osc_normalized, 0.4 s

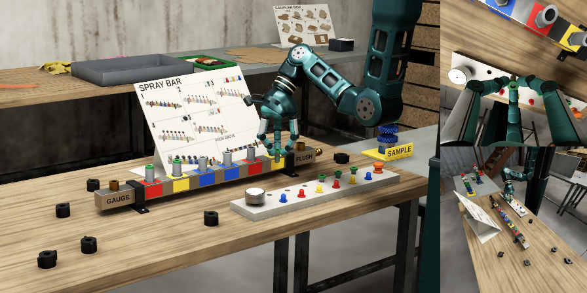R 386 -8 122, 0 0 -100, -40 -92 0, 15, tips 0 -17 152, 14 8 152, -13 7 152. Base. Camera -575 1468 647, 59 -76 -28, -79 -62 0

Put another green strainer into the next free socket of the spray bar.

[0.488, 0.335, 0.113, 0.000, 0.000, 0.000, 0.99, 0.000, 0.000, 0.000, 0.000, 0.000, 0.000, 0.000, 0.000, 0.000, 0.000, 0.000, 0.000]
